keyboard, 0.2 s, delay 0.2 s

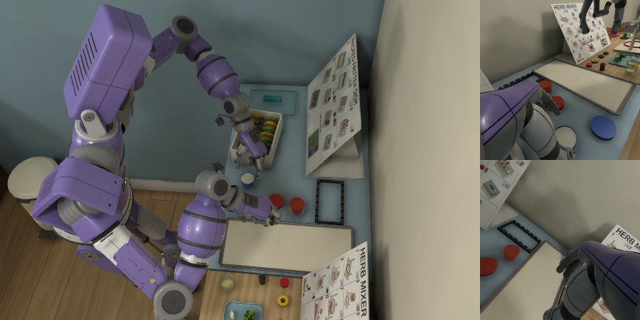R -40 1212 673, -1 100 0, 100 1 -6, 63, tips 15 8 125, 23 86 125, 6 85 126, -10 40 66. L -76 1324 914, -27 89 -36, -80 0 60, 40, tips 15 -9 125, 15 -84 126, 6 -44 74, -10 -41 66. Base. Camera 1395, -6 81 59, 100 8 0

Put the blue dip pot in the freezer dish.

L> f8
